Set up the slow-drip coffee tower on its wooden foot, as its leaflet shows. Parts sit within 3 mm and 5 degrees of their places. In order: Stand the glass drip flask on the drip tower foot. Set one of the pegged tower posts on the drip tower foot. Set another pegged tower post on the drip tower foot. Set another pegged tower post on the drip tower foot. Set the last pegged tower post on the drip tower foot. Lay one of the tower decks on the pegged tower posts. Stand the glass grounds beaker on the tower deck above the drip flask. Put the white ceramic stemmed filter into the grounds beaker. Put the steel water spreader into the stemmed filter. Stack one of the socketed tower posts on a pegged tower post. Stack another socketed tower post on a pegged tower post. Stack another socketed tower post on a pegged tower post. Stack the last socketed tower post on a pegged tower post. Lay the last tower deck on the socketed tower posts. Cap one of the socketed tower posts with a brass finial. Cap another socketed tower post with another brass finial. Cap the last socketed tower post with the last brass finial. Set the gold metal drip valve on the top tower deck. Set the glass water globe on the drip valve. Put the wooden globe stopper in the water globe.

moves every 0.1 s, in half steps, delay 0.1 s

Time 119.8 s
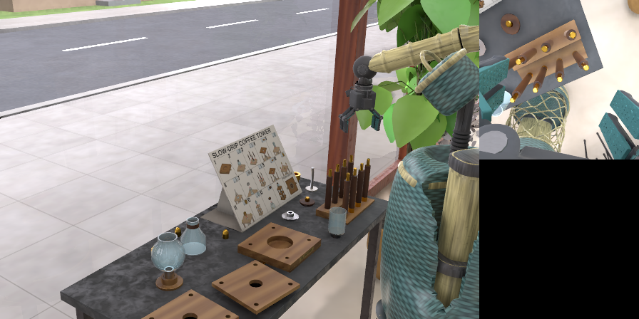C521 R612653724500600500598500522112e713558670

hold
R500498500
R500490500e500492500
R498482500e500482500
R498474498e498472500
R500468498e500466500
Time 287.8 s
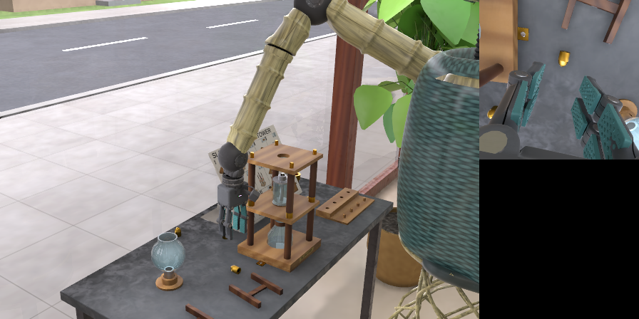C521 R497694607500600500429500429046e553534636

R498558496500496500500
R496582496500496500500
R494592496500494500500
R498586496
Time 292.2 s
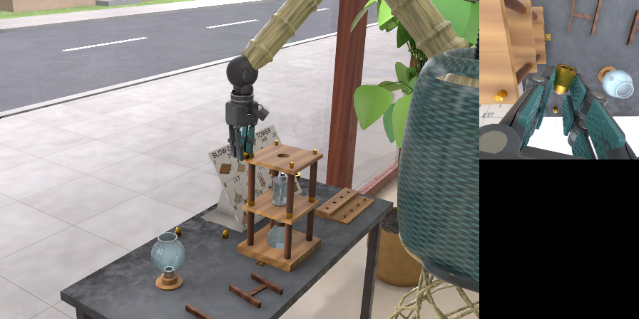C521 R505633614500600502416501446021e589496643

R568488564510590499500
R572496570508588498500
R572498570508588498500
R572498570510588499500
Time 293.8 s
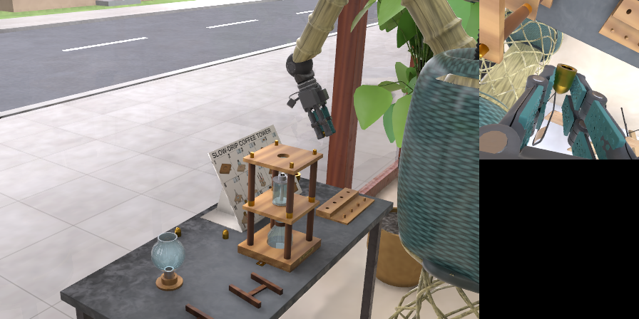C521 R573638668539588472554503584021e591489628

R529598514472520464500e431612620
R512604501472512468500
R504604492472510472500
R499604490474508472500
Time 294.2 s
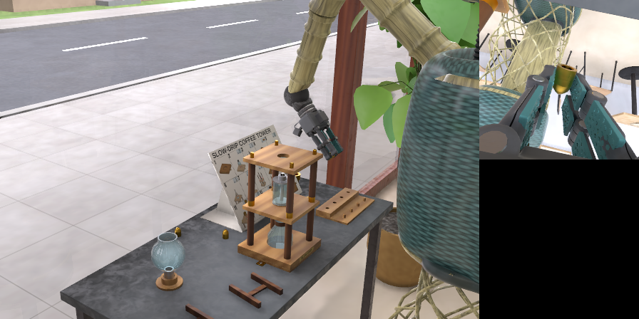C521 R579658672552567448570501571021e576513653

R497604490473508474500
R497604490473510474500e473646587
R499606490473510474500e508652613
R500608494479506481500e517644597
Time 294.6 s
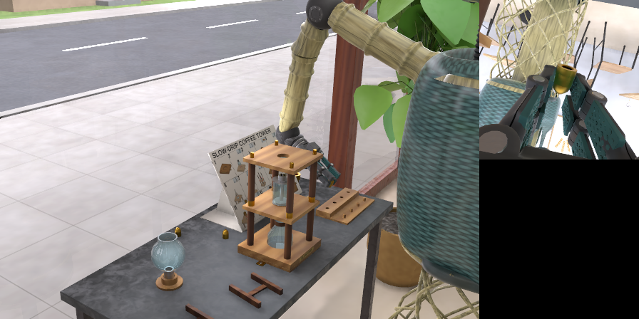C521 R578681669560542432575500566021e565545671

R500616498490504491500e503630556
R498608496498502498500
R498590494
R500566498
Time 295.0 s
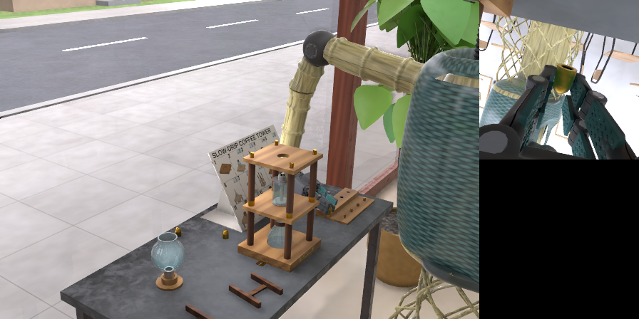C521 R578706669562528426577500564021e566575685

R502540500
R500520500
hold
hold
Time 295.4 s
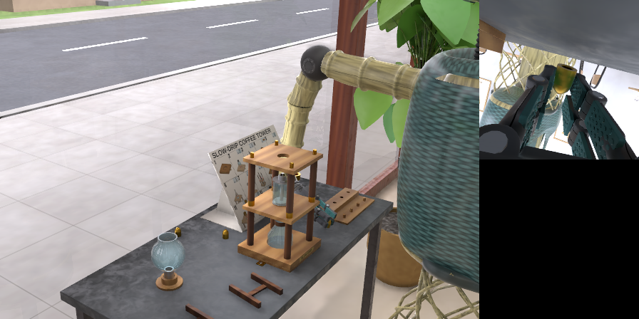C521 R578717669561529426577500564021e565585686

hold
R500502500
R500510500
R500518498
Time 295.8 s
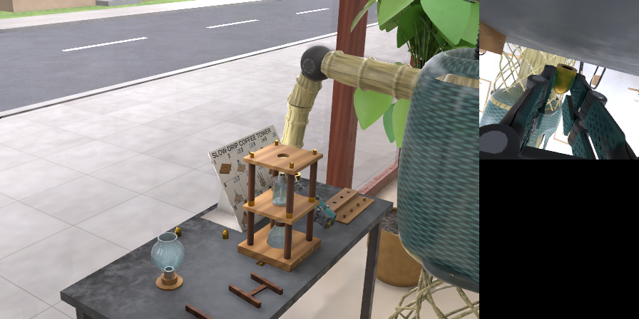C521 R578717669561529427577500564021e565585686

R500518498
R500514500
R500510500
R500506500
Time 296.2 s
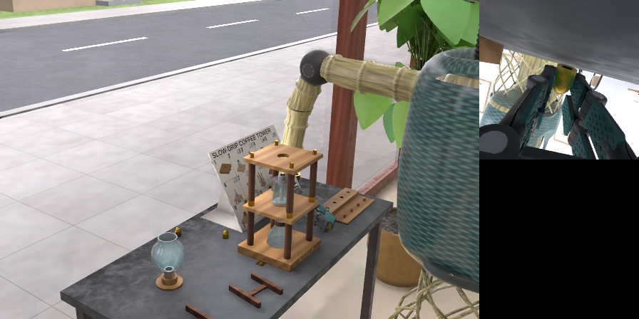C521 R578721669561529427577500564021e565588686

hold
hold
R498502498500500500521
hold
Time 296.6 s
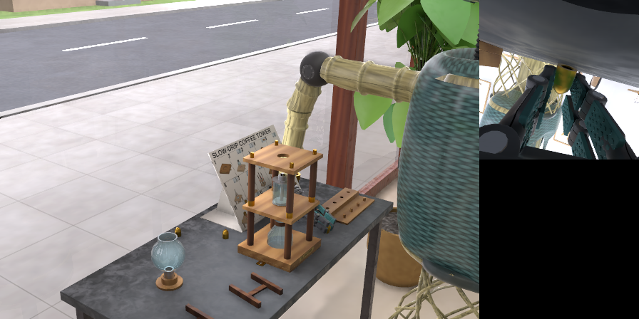C521 R578722669561529427577500564021e565589686

R500500500
hold
hold
hold
R500488498506500504500
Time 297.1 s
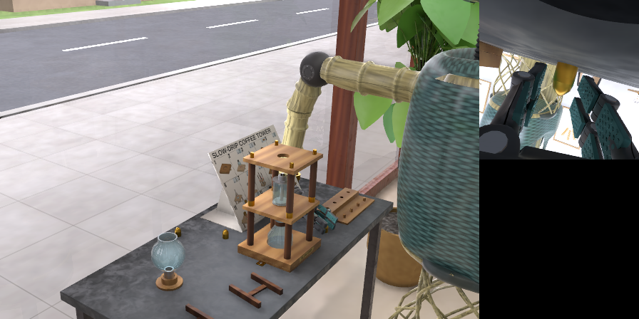C521 R578722669561529426577500564042e565590686

R500468498513500511500
R500454498519500515500
R502456496521500517500
R502468496517498515500
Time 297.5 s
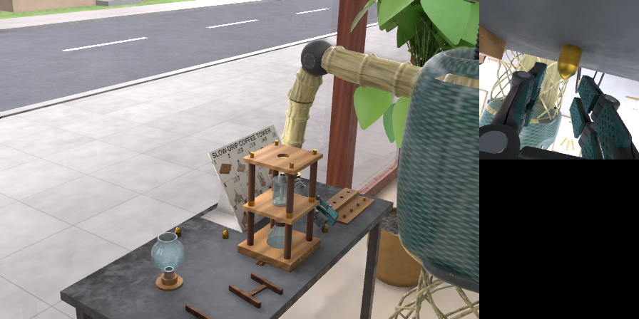C521 R578716669559540429577500564042e565577685

R500486500513498513500
R500498500513496513500
R500500500511496513500
R500498500511496513500
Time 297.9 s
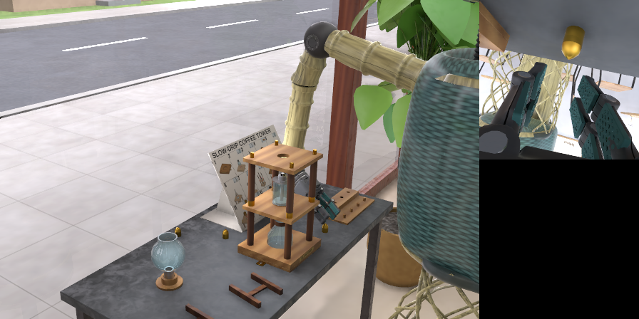C521 R579712668555554436576500565042e566565683

R500500500511496511500
R500500500511496511500
R500500500511496513500
R500500498511496513500
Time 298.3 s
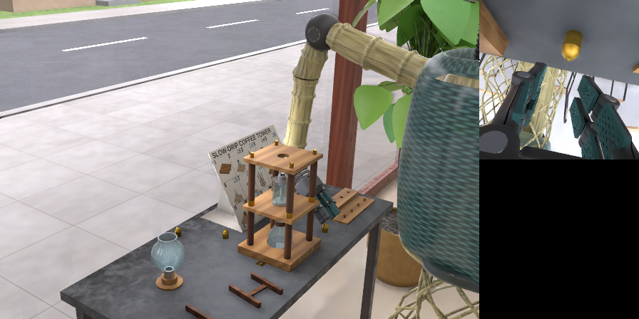C521 R579712668551564442574501567042e567558681

R500498498511496511500
R500500500513496511500
R500500500513496511500
R500500500511496513500
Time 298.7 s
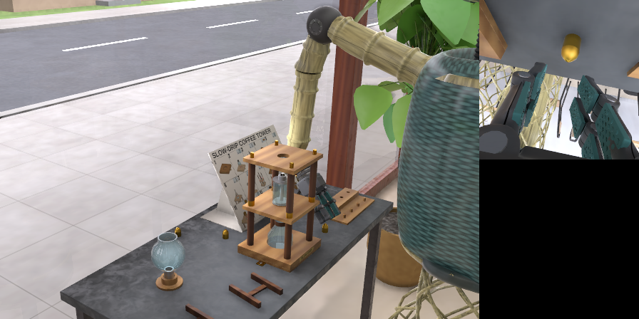C521 R579712668547573450572502570042e567552679

R500500500511496513500
R500500500511496511500
R500500500511496511500
R500500498511496511500
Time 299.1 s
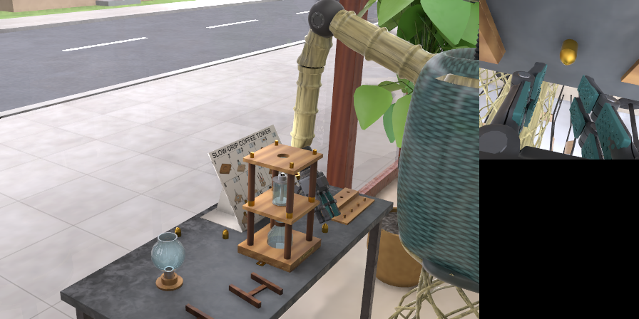C521 R579713668541581459569502572042e568547676

R500498500511496511500
R500498500509496511500
R500500500509498511500
R500500498510498509500
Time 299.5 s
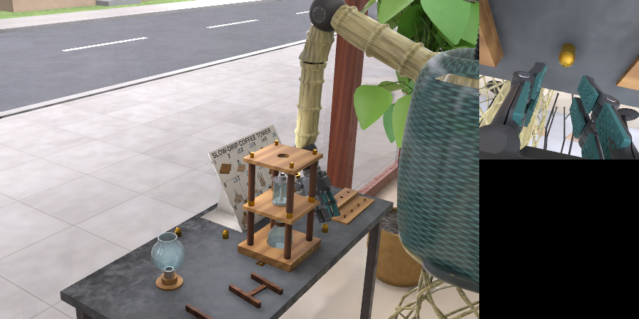C521 R579712668535588467567502574042e569543675

R500500500508498506500
R500500500508498506500
R500500500508496508500
R500500498506496506500
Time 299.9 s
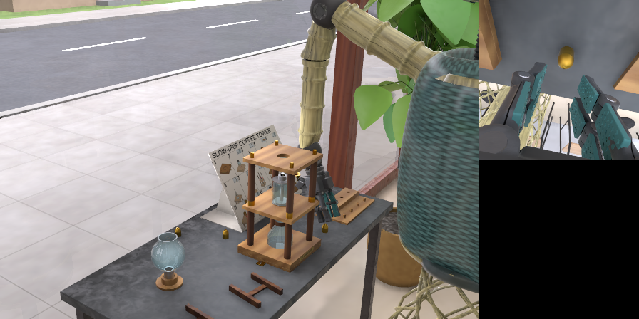C521 R579713669530591473566501575042e569541673

R500500498506498506500
R498500500508498508500
R500500500508498508500
R500500498508498508500
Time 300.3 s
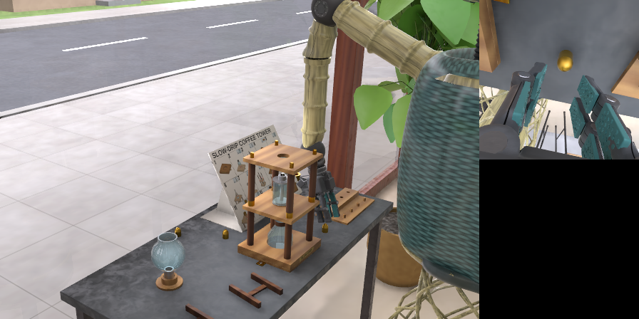C521 R579713668525594478564501577042e570539673

R498500500508498508500
R500502500509496511500
R500504498511496515500
R500506500515494519500
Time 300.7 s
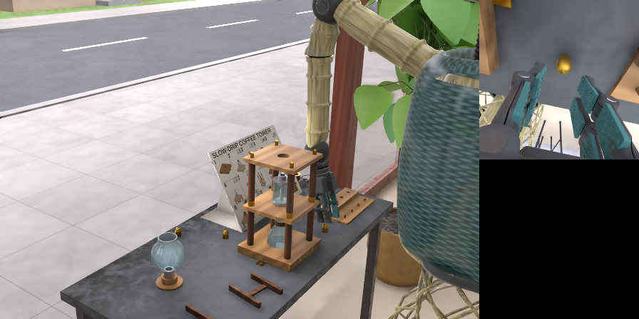C521 R579713669519597485562500578042e570537672

R500508500517494523500
R498506500515494521500
R498502500511496515500
R500500500508498508500
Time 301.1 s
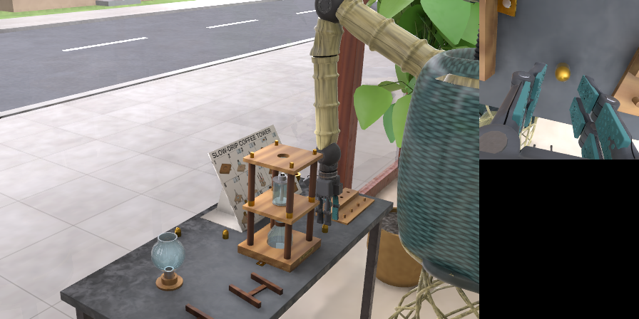C521 R578715669504600496559501581042e572537675

hold
R500500500
hold
hold
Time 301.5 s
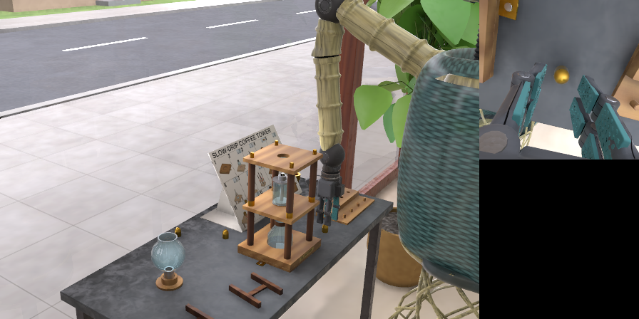C521 R578715669500600500558500581042e573537675

R496516504
R493532510
R496538508
R498538502
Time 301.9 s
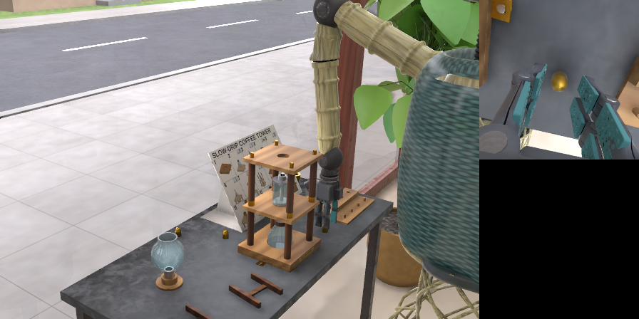C521 R577719670501600500558500581042e571541676

R500526498
R500516498
hold
R500502500
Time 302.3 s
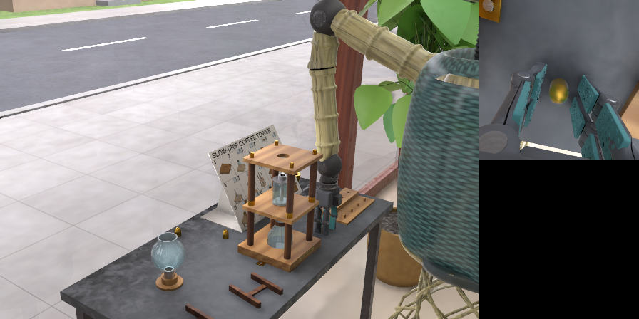C521 R577725670501600500558500581042e570547678

R500500500500500502460
R500500500500500502460
R500498500500500500460
R500498498500500500470
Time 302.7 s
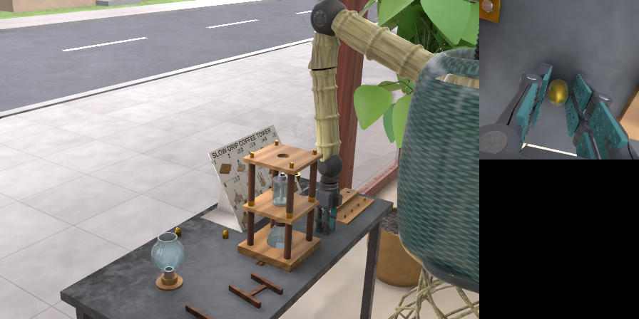C521 R577725670500600500558501581020e570548679

R500500498
hold
R500494500
R498470498
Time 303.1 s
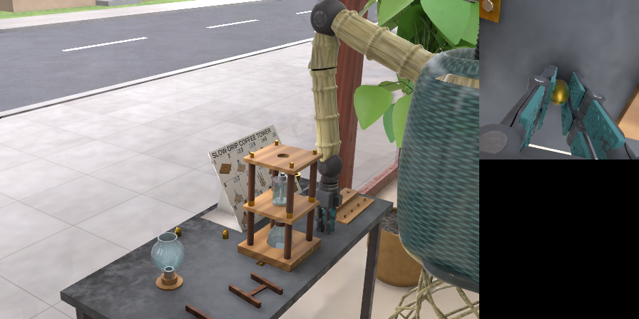C521 R577725670500600500558501581018e570548679

R496442496
R493416490
R489400485
R487394481500500498500
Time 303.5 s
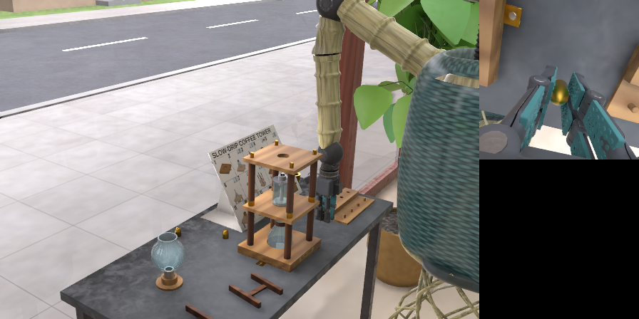C521 R576710669499600500558501581018e573536675

R485394481
R483394481
R483394481
R485396481
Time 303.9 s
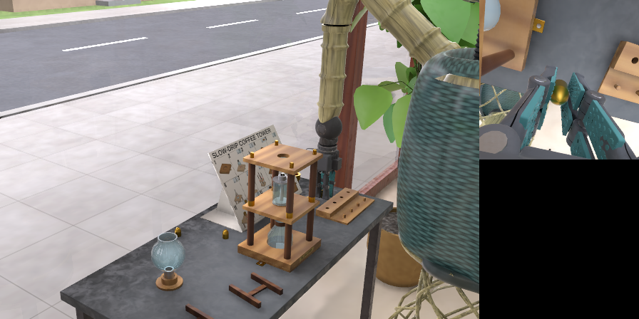C521 R573687665500600500558500581018e581512660

R485396481
R483394481
R483394479
R483394479
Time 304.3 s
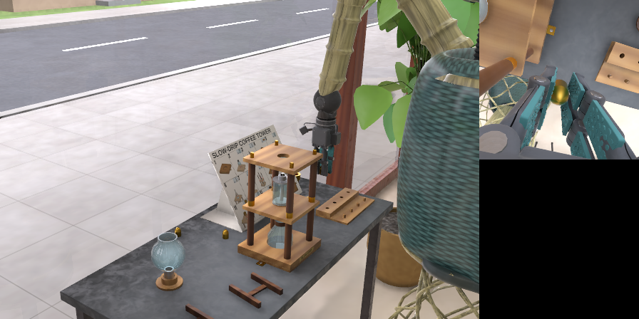C521 R570663660500600500558500581018e594492642

R483396481e567438414
R481400479
R476408473
R468430464
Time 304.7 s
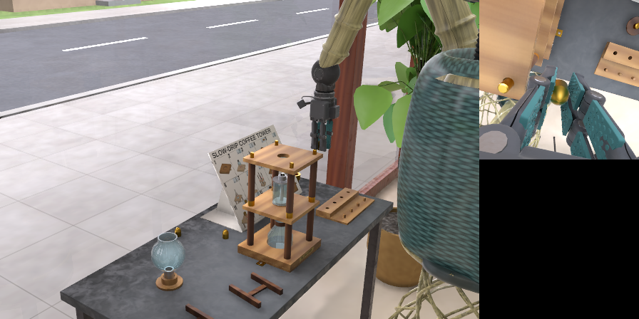C521 R566640655500600500558500581018e609478623

R464454458
R462478458
R468494462
R481510479
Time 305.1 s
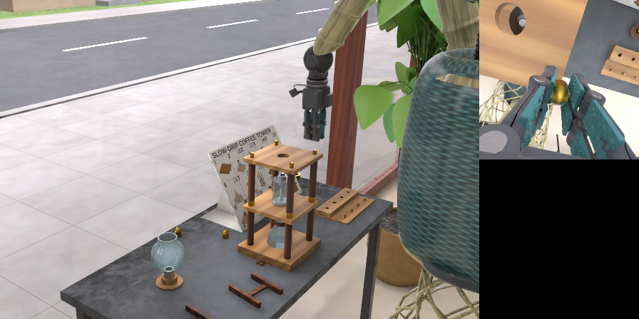C521 R558632646500600500558500581018e614474609

R494518494
R500514500
hold
hold
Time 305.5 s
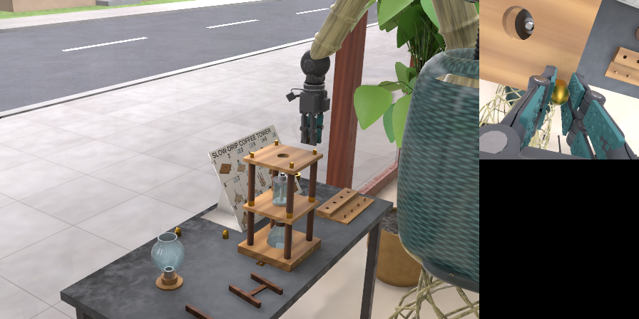C521 R557634645500600500558500581018e611475609

hold
R500500500
hold
hold
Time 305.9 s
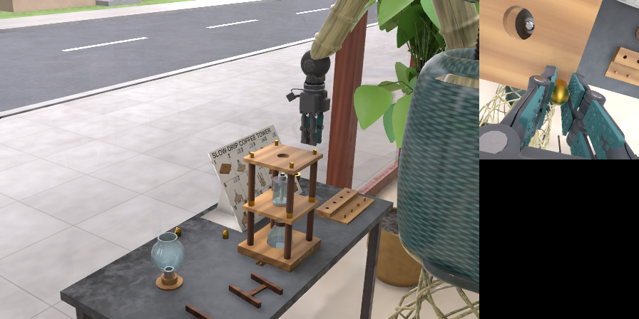C521 R557634644500600500558500581018e611475609

R500500500
hold
hold
hold
Re511498523
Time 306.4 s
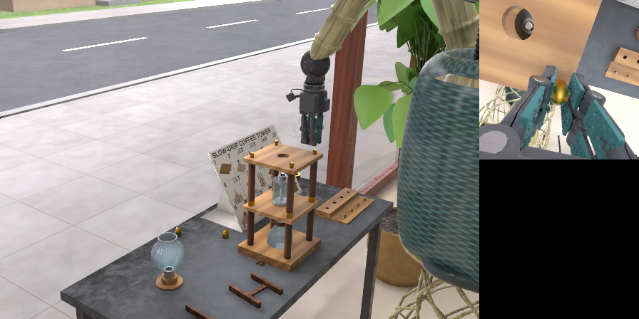C521 R557634645500600500558500581018e611475610

Re521496547
Re525498557
Re527500560
Re525502559
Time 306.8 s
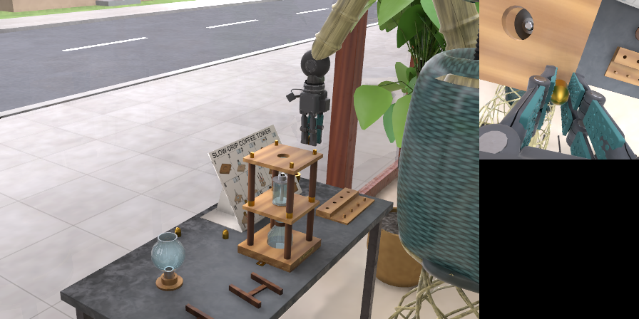C521 R557635645500600500558500581018e614475618

Re525502559
Re525506561
Re525508561
Re525510561
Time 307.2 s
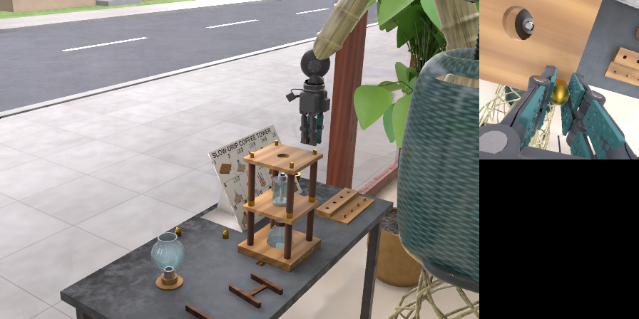C521 R557634645500600500558500581018e620475631

Re524514565
Re526516568
R500500500e526520570
Re526524572
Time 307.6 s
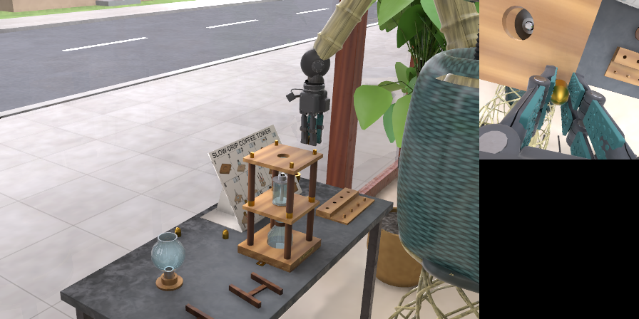C521 R557634645500600500558500581018e626478645

Re528528574
Re528532578
Re528538580
Re521532561
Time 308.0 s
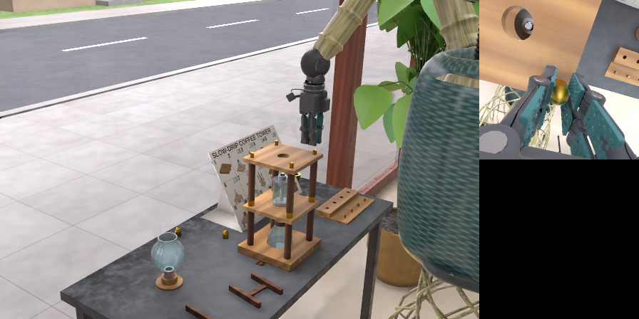C521 R557634645500600500558500581018e632484662

Re510518531
hold
hold
hold
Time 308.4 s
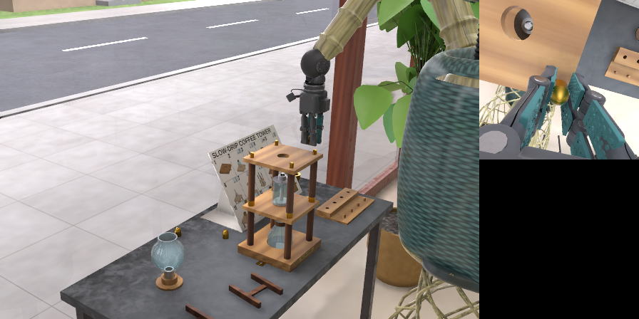C521 R557634645500600499558500581018e634488670

hold
hold
hold
hold
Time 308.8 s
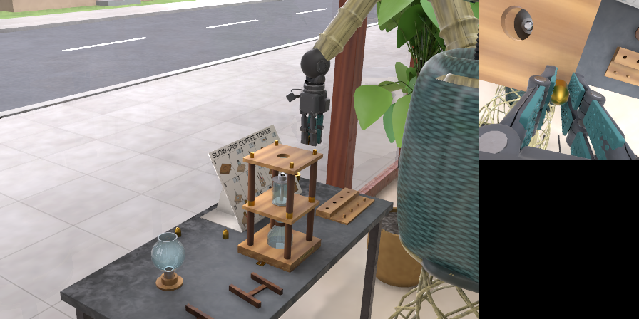C521 R557635645500600499558500581018e634488670

hold
hold
R510502493504500506500
R519504485507500510500
R517506485
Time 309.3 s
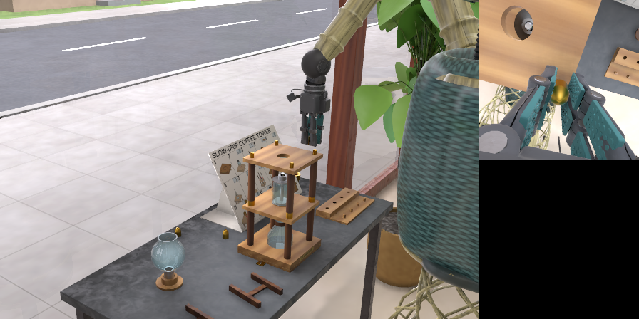C521 R558635644498600500558501581018e635487668

R508510492504500502500
R502516500e486502495
R500518502e488506503
R500516498e484504501
